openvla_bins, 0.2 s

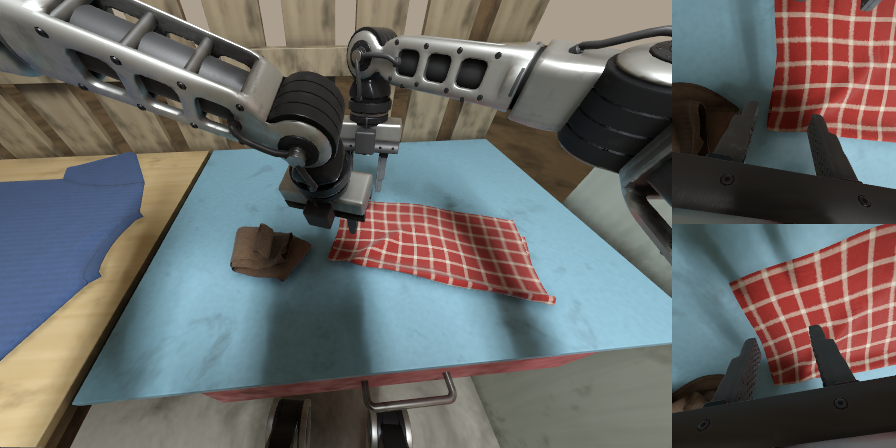R 55 -81 464, 1 78 62, 98 12 -16, 48. L 1 -3 393, 13 41 90, 95 21 -23, 48. Base. Head 3 46. Camera 505, 0 -70 -72

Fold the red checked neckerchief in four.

108 136 148 127 134 134 110 123 138 141 126 122 122 111 128 128 128 128 128
